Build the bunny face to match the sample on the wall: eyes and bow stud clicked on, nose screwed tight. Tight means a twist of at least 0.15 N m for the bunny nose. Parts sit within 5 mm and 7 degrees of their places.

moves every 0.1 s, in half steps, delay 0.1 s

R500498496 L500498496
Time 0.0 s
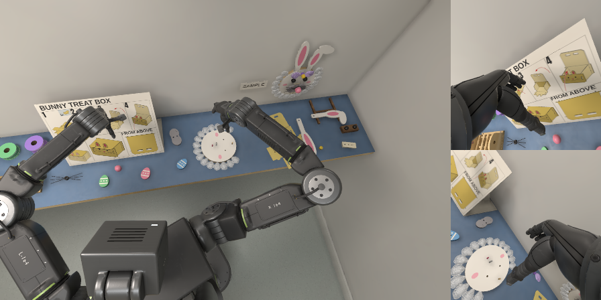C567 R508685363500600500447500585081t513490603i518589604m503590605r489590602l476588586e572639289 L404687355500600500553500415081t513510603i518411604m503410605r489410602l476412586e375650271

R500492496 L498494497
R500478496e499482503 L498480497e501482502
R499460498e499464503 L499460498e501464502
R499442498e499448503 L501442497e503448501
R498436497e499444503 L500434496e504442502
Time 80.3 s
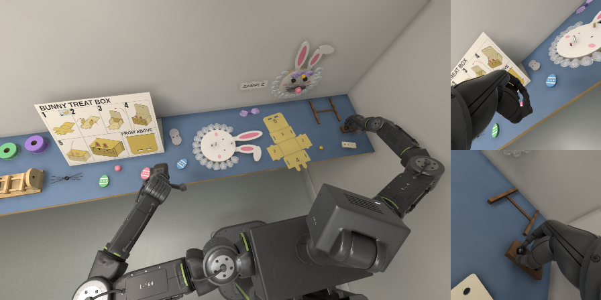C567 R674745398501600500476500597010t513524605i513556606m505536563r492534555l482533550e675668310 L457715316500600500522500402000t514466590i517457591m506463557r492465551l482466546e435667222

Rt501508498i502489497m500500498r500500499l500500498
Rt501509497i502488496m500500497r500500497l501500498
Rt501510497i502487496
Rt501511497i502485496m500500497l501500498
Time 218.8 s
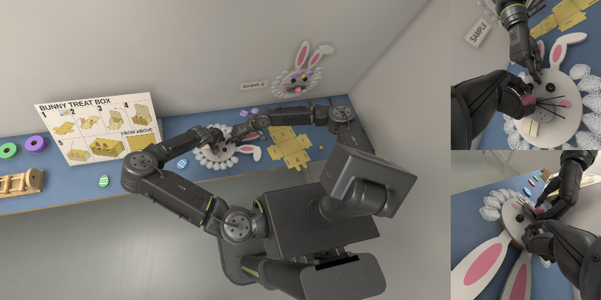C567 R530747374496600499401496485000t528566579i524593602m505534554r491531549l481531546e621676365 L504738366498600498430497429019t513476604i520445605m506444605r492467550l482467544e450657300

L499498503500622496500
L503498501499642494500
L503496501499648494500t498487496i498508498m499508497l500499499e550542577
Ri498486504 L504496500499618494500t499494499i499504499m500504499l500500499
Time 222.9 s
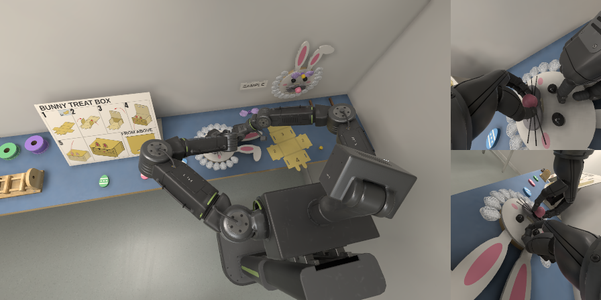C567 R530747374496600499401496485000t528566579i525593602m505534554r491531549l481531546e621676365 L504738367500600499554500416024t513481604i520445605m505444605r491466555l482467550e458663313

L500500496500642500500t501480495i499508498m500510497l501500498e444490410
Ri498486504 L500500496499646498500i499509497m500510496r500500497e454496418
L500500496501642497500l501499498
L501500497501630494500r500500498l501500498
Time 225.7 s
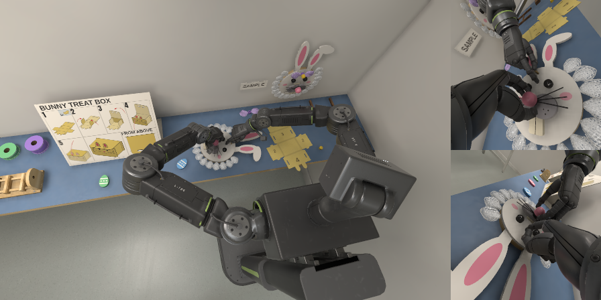C567 R530747374496600499401496485000t528566579i524592602m505534554r491531549l481531546e621677364 L504738366497600498434497425032t513483604i520439605m505438605r492467554l482468549e449659298

L504496502504374500500l500500501e495562489
L500494507507360500500
L500494507508352502500e528544549
L500494507508358502500e539526570
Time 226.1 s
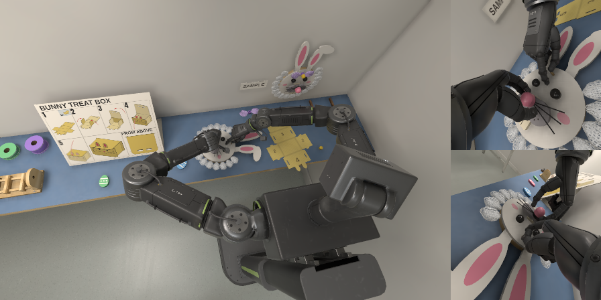C567 R530747374496600499401496485000t528566579i524592602m505534554r491531549l481531546e621677364 L504739366499600496487496401032t513483604i520439605m505438605r492467555l482468550e448666297

L502496503507368503500e555500593
L501496502505392504500e559464595
L500498500503430505500
Ri498486504 Le529466543
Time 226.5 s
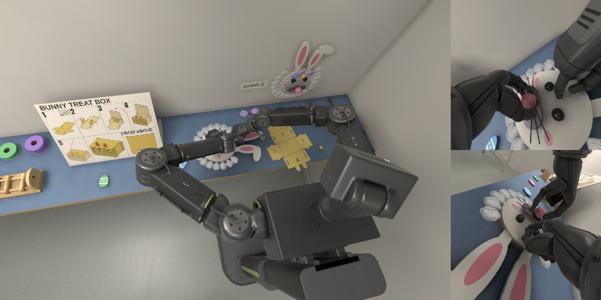C567 R530747374496600499401496485000t528566579i524592602m505534554r491531549l481531546e621676364 L505738367501600499555499417032t513483604i520439605m505438605r492467555l482468550e456666311

hold
hold
L500498500500498500500
hold
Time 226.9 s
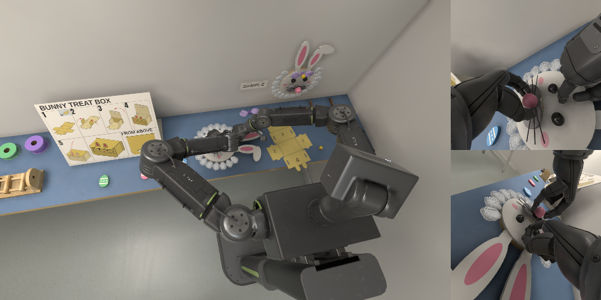C567 R530747374496600499401496485000t528566579i524592602m505534554r491531549l481531546e621676364 L504738366499600500560500420032t513483604i520439605m505438605r492467555l482468550e458664313

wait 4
Ri499486503 L502502499
hold
hold
hold
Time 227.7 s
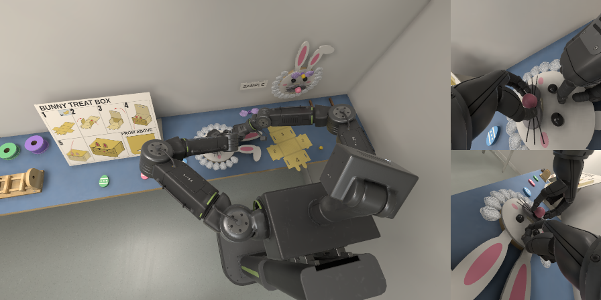C567 R530747374496600499401496485000t528566579i524592602m505534554r491531549l481531546e621676364 L504738367500600500561500420032t513483604i520439605m505438605r492467555l482468550e458664314

hold
L503498501t500495500i500505500m500505500
Ri498486504 L500496500e503488505
Li500505500m500505500e503488505
L500498500t500501500i500505500m500505500
Li500505500m500501500
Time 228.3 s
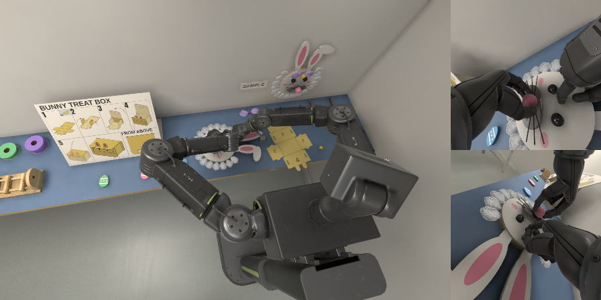C567 R530747374496600499401496485000t528566579i524593602m505534554r491531549l481531546e621676364 L504738367500600500561500420024t513480604i520443605m505442606r492467555l482468550e458662314

L500498500500506500500t500497499i499501499m500502499
L502500499500544500500t501488498i499504499m500505498r500499499l500499499
Re488500500 L502500499500590500500t501482495i499507497m500508496r500500497l501500498e460482443
L501500497499626498500t501486497i499507498m500506498e443482415
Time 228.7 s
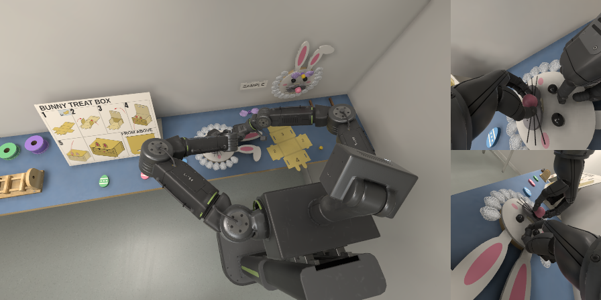C567 R530747374496600499401496485000t528566579i524593602m505534554r491531549l481531546e621676364 L504738367500600499552500415022t513479604i520445605m505444605r492466555l482467549e456661311

L501498497499644498500t501486496i499507498m499507497r500500498l501500498e443490408
L501498497499646498500t501484495i499507498m499508497r500500498l500500498e458490425
L501498497501640497500t501482495i499508498r500500498l500500498
L499498498504626495500t500483495i499509497m500509497r500500498l500500498e501450494
